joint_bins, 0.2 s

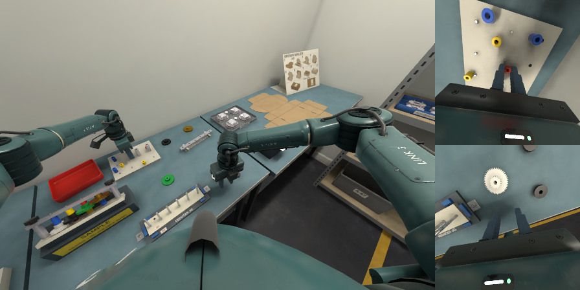R joints 83 24 -107 99 -100 72 -124, 413 -61 38, -1 0 -100, 39 -92 0, 33. L joints 78 34 -99 41 -85 72 -47, 597 371 28, 0 0 -100, 81 58 0, 14. Torso joints 431. Base. Camera 111 -6 542, 71 -5 -70, -7 -100 0

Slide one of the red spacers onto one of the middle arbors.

128 128 128 128 128 128 128 76 138 145 126 167 123 133 138 0 128 128 128 128
